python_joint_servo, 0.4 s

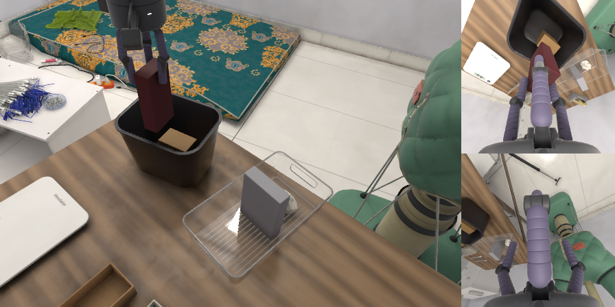R joints -23 35 14 77 -21 63 34, 563 11 300, 0 0 -100, 0 -100 0, 102. L joints 15 46 2 54 -20 73 -40, 660 403 271, 0 0 -100, -50 -86 0, 44. Torso joints 170. Camera 331 789 600, 27 -62 -74, -90 -43 4
right.servo_j([-0.409, 0.615, 0.253, 1.336, -0.361, 1.108, 0.600])
right.gripper.move(0.102)
left.servo_j([0.262, 0.810, 0.036, 0.943, -0.350, 1.270, -0.699])
left.gripper.move(0.044)
torso.move(0.170)

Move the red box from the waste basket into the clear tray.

left.servo_j([0.339, 0.568, 0.125, 1.221, -0.368, 1.133, -0.805])
left.gripper.move(0.043)
